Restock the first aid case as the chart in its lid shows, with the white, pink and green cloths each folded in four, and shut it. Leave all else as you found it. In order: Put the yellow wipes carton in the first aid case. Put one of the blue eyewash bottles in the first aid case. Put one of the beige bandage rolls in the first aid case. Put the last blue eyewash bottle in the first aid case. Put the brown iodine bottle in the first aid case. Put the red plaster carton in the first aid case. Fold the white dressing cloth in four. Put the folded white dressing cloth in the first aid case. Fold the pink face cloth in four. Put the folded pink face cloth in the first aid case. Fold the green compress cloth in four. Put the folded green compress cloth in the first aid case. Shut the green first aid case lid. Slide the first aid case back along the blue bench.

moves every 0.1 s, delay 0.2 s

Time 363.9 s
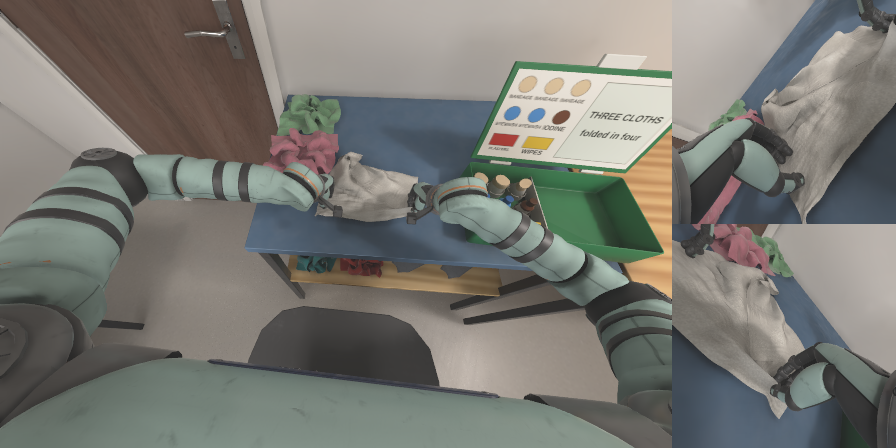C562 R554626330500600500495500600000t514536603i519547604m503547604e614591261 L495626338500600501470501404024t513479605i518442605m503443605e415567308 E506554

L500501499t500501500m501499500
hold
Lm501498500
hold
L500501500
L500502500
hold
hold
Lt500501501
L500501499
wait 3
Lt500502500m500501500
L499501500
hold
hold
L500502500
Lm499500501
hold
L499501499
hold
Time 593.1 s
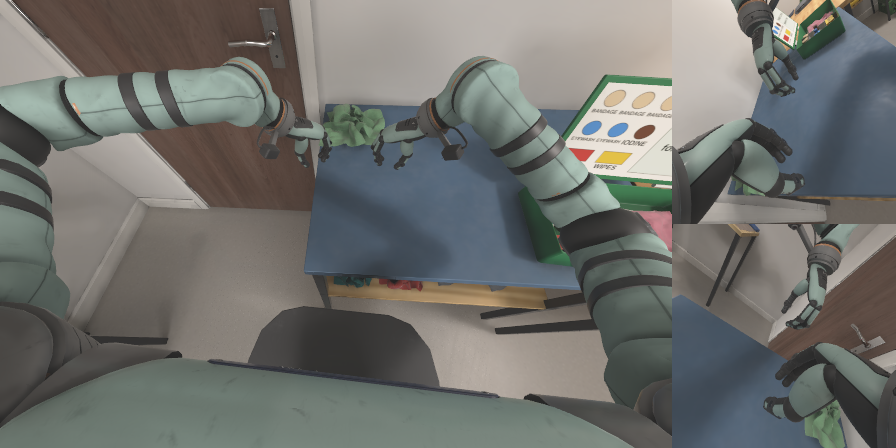C562 R531594340499600500409500541025t513520604i518558605m504558605e602576285 L490593343500600500412500452026t513480605i518442605m503442605e401542304 E506554

R500498499e502505507 L500497499e499506503
R501497499e503506508 Le499507504
Re503507510 Le499509504
Re503508511 Le498509505
Re504508512 Le498510505
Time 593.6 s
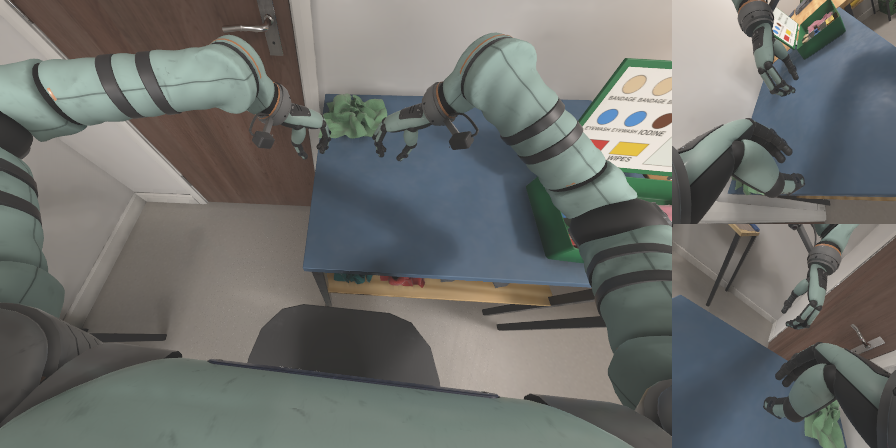C564 R531587337500600500409500541025t513520604i518558605m504558605e603572284 L490587340500600499412500452026t513480605i518442605m503442605e401538302 E506554

Re504508513 Le499511505
Re503508513 Le499512505
Re503508513 Le499512506
Re503508513 Le499513506
Re502508513 L500498498e500513506
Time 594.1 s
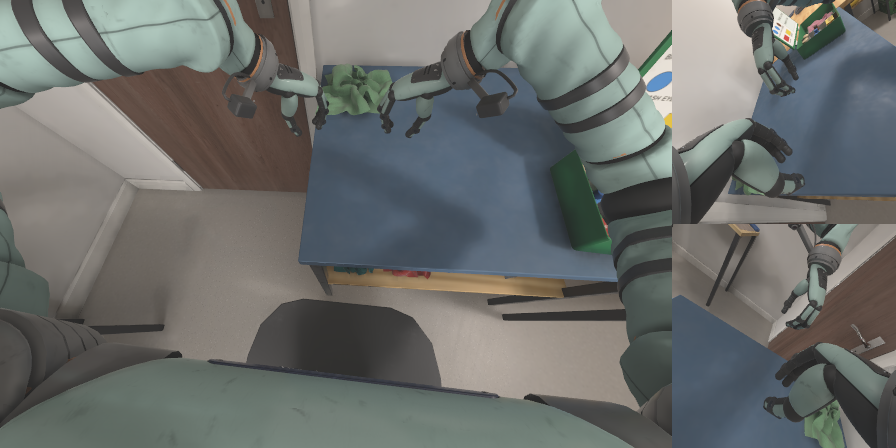C567 R530574329500600500409500541025t513520604i518558605m504558605e605563283 L489573332500600500412500452026t513480605i518442605m503442605e399530298 E506554

R500498499e502507511 Le500512505
R500499498e501506509 L500499499e501511505
Re501506508 Le501509505
R500499499
R500500499e499504504 L500500499e501506503
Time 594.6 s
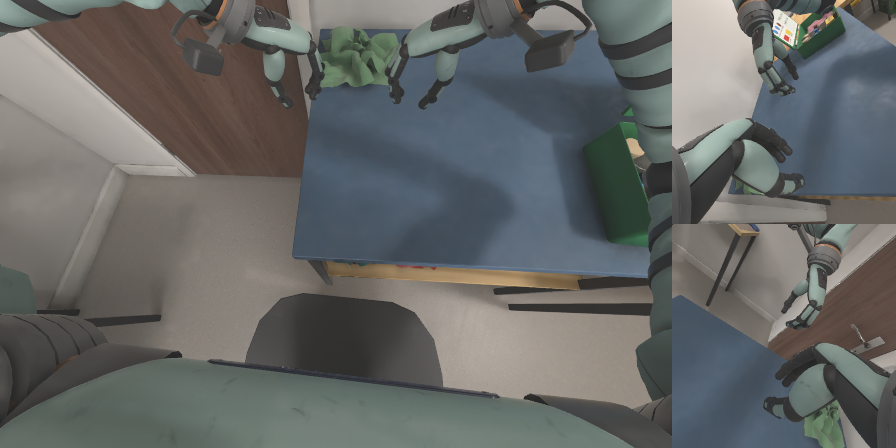C571 R530561322500600500409500541025t513520604i518558605m504558605e606554283 L488561325500600500412500452026t513480605i518442605m503442605e397523293 E506554

L500499499
hold
hold
hold
hold
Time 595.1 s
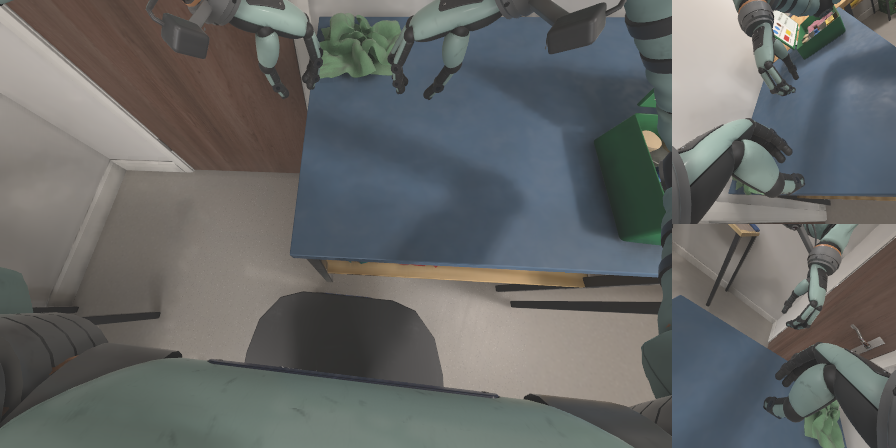C572 R529558321500600500409500541025t513520604i518558605m504558605e606552283 L488558324500600500412500452026t513480605i518442605m503442605e397522292 E506554

R500501508 L501501506
R500502517 L502502515
R501504525 L503504524
R501506531 L504506530
R500507536 L505508533
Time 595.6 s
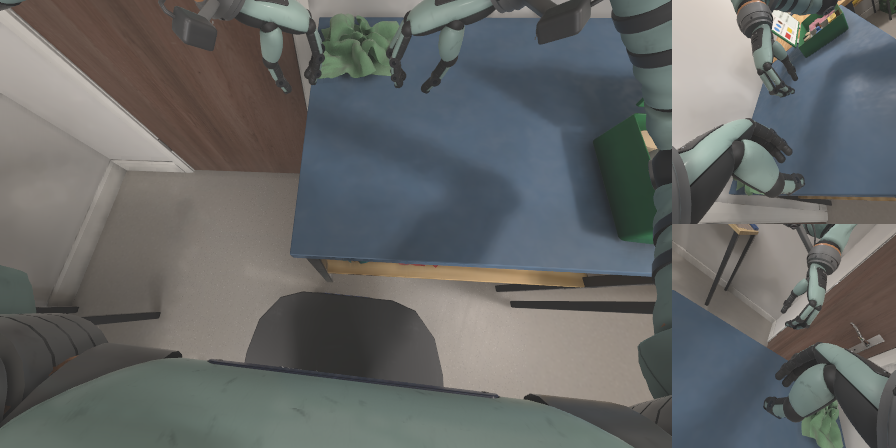C571 R530559326500600500409500540025t513520604i518558605m504558605e604552284 L489559329500600499412500452026t513480605i518442605m503442605e398523294 E506554

R500508538 L505509536501499500500
R501510539e475506512 L505510536
R501511539e473505512 L506511536
R500511538e472501512 L506512536
R500512537 L505513536
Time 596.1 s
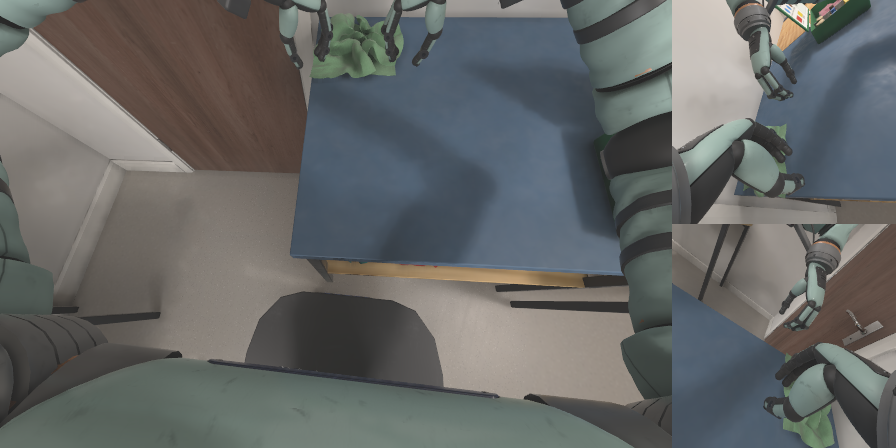C572 R530564347499600499408500540025t513520604i518558605m504558605e594554289 L491564348500600499413500451026t513480605i518442605m503442605e407529300 E506554

R499514537 L505515536
R499515535 L506516535
R499514530 L506515530
R499512524 L505512523
R500509516 L503508516
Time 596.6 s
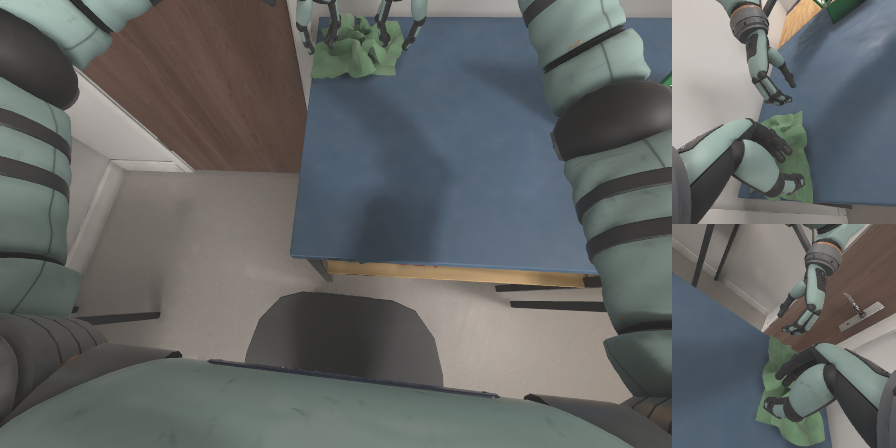C572 R530573367499600499408500540025t513520604i518558605m504558605e579552295 L495573368500600499413500451026t513480605i518442605m503442605e420536307 E506554

R500505510 L502505511
R500501504501500499500 L501502505
L501500500
hold
hold
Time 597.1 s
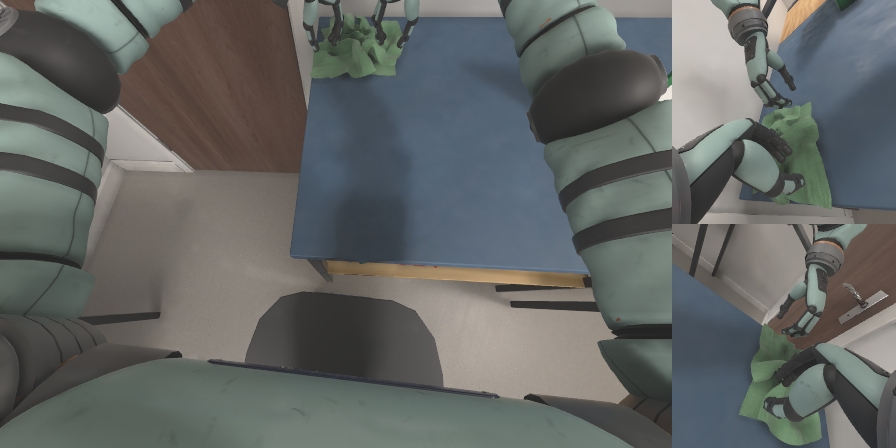C572 R530577375500600499408500540025t513520604i518558605m504558605e568546298 L496577376500600500413500451026t513480605i518442605m503442605e429539309 E506554

hold
hold
R500499496 L499498498
L498498498
R500498496
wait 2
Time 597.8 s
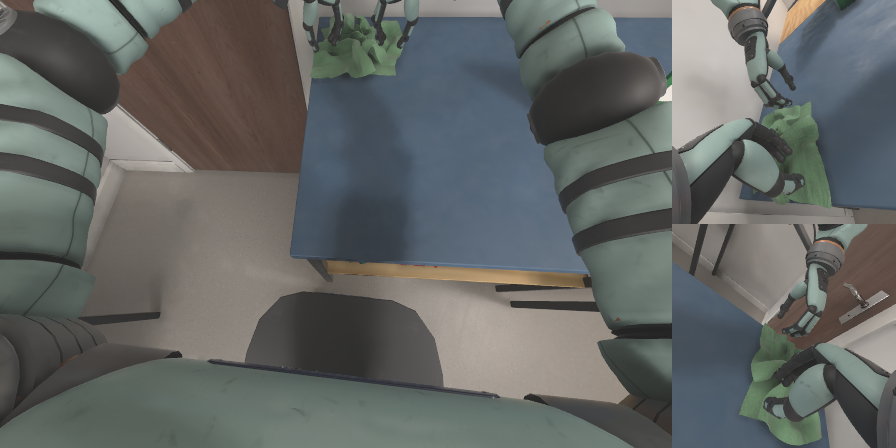C572 R530577375500600500408500540025t513520604i518558605m504558605e568546298 L496577375500600500413500451026t513480605i518442605m503442605e428540309 E506554

R501500497 L501500499
R500507498e496511503 L501507499e506518504
R500517498e497529506 L500517499499500500500e504538507
R500523499499500500500e501539508 L500522500e503546509
R500517500e504537509 L501517501e501541509
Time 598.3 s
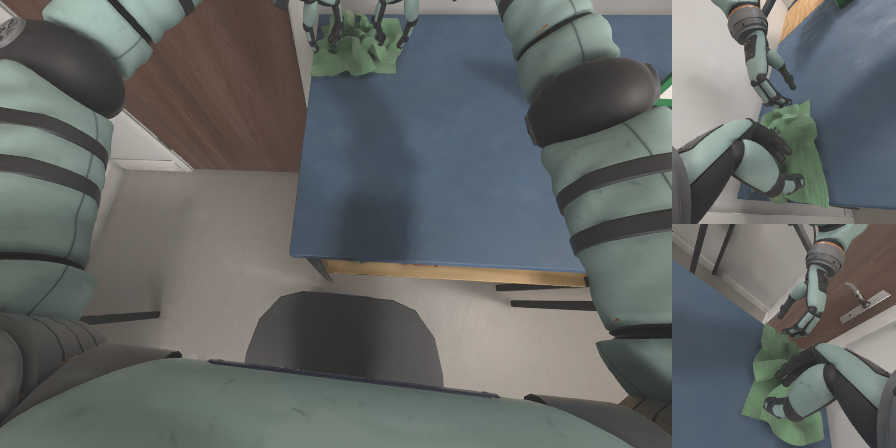C572 R529578374500600500408500540025t513520604i518558605m504558605e568546298 L496578375500600500413500451026t513480605i518442605m503442605e429540309 E506554

R501507497e504527507 L500507498501500500500e500529507
R501496495501500500500e501511503 L500495496e502514503
R500491495 Le505503500
L500496496
hold
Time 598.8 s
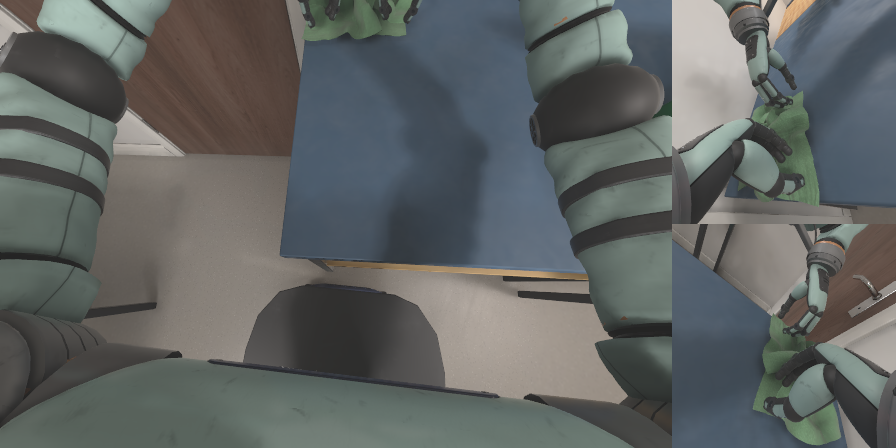C575 R529572367500600500408500540025t513520604i518558605m504558605e570552293 L495572368500600500413500451026t513480605i518442605m503442605e426547305 E506554

hold
R500502500500499500500t500501500i500499500 L500503500500501500500
R500503499501497500500t500500501 L500503499501503501500
R500505500500496500500t500504499i500496499m500499499 L500505499501505501500
R500507501500495500500t500501500i500499500m500499500 L501506500500505500500
